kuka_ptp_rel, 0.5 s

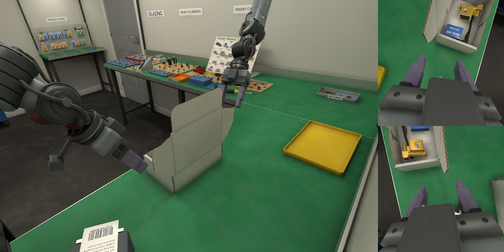R joints 15 80 -70 124 -26 -11 18, 236 -249 187, 11 50 -86, 99 -3 11, 60. L joints 52 71 -121 125 -4 -14 28, 215 178 181, 14 -59 -79, -98 -17 -5, 61. Torso joints 668. Base. Camera 611 -412 498, -63 59 -50, 71 70 -6

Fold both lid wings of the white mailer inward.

R: PTP_REL {A1 -0.03, A2 -0.08, A3 -0.03, A4 0.00, A5 0.03, A6 -0.06, A7 -0.01}
L: PTP_REL {A1 3.80, A2 -1.77, A3 1.89, A4 -5.41, A5 -6.53, A6 9.43, A7 -5.02}
